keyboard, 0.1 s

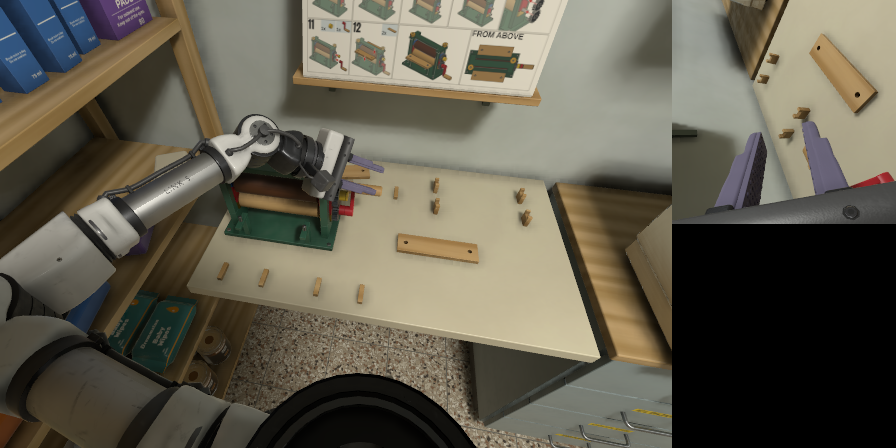R 67 414 458, 85 49 17, -33 76 -56, 32. Base. Head 10 50. Camera 605, 0 76 65, 100 0 0

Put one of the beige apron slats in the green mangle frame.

> d2 f2 w1 k2 e1 j3
